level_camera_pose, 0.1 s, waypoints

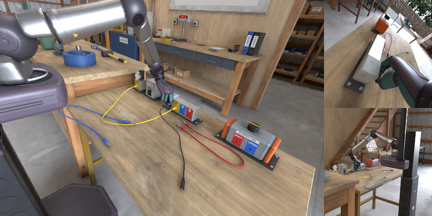R 64 410 783, 4 100 2, 61 -1 -79, 0, tips 13 43 122, 23 56 125, 6 56 124, -10 42 57, -22 41 52. Base. Camera 460, 4 49 87, 100 -9 0
R516603446504600502561499421000t500500500i500500500m500500500r500500500l500500500 B500500500

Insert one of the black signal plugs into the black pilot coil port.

R516603446504600502562499421022t502484503i500510500m500509501r500499507l501498504
